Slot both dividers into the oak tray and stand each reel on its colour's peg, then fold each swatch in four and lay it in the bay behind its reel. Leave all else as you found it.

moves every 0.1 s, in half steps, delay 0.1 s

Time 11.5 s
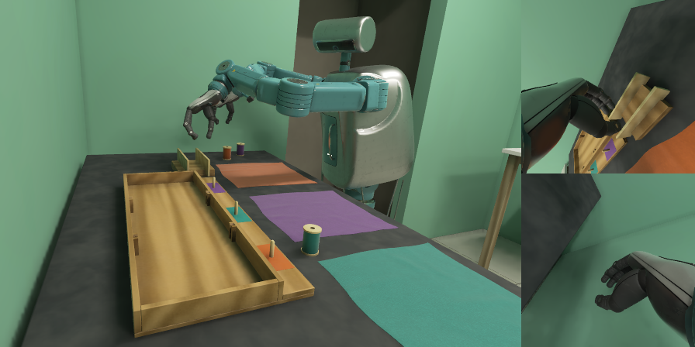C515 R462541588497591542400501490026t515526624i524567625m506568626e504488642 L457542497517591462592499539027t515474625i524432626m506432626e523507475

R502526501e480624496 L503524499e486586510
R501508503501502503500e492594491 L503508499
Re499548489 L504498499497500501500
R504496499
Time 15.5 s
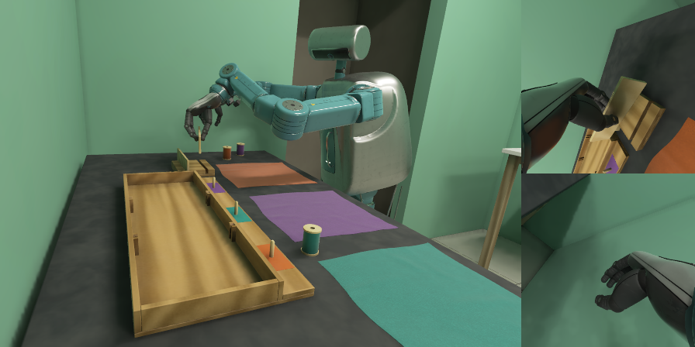C515 R448546608496591542400500491026t515526624i524567625m506568626e503510658 L455543500511591459597500525002t516462625i524445625m507445625e521522475

hold
hold
R497500482 L495498509499514502500
R494500462 L489498520499528502500
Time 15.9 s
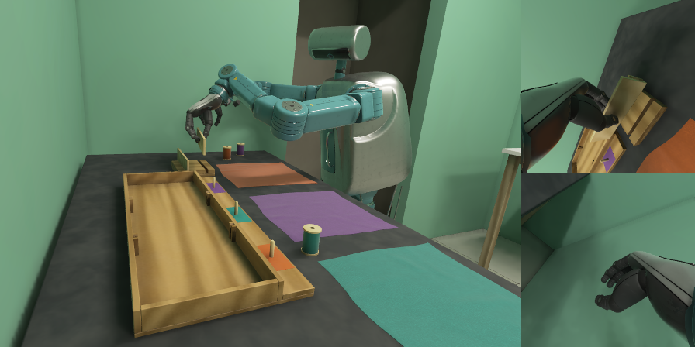C515 R448546608496591542400500491026t515526624i524567625m506568626e503510658 L456543499512591460596500528002t516462625i524445625m507445625e521522476

R492500442 L487500521500536500500
R490500436 L485500520500536500500
R489500444 L485500520500536500500
R491500457499500502500 L486498523500538500500
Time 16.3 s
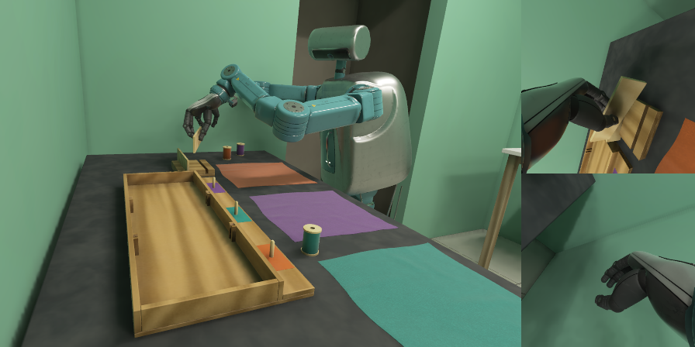C515 R446546596497591542400500491026t515526624i524567625m506568626e500510647 L452543504501590457600500503002t516462625i524445625m507445625e522522474

R495500475 L486498523500538500500
L485500520502536501500e508496488
L485500520502536501500
L485498520500536500500
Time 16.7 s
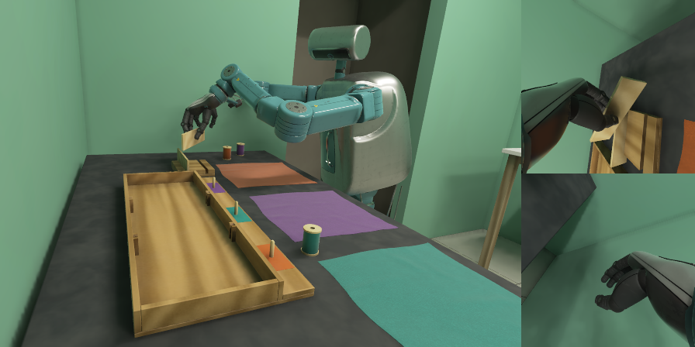C515 R445546592496591542400500492026t515526624i524567625m506568626e499510641 L449543509489591459597500475002t516462625i524445625m507445625e523522472

L485500520500536500500
L485500520502536501500
L485500520502538501500
L485500520500538500500
